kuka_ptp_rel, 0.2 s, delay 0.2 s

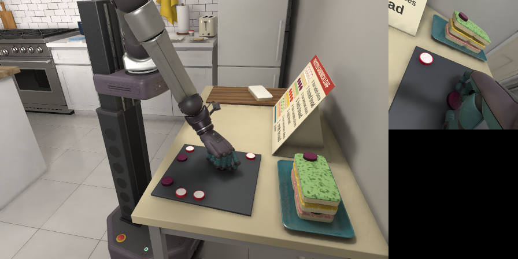R joints 54 61 28 122 11 -34 -43, 447 -150 5, 0 0 -100, 97 -25 0, 29, tips 16 16 107, 16 78 108, 6 43 74, -9 40 66, -21 39 59. Torso joints 768. Base. Camera 683 -800 522, -40 78 -47, 90 44 -4

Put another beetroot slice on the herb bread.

GRIP(20.6)
SET_thumb({thumb_x 0.9, thumb_y 5.9, thumb_z -1.0})
SET_index({index_x 1.1, index_y -5.7, index_z -0.2})
